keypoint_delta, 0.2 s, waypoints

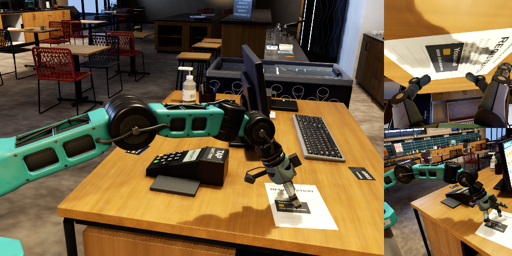R 281 486 793, 53 85 2, 5 -6 100, 60, tips 0 -38 114, 19 86 109, 0 37 117, -19 87 108. Camera 517, 1 36 93, 100 -2 0

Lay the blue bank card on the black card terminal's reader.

R453442534499504504483507513t500500500i500501500m500500500r500500500
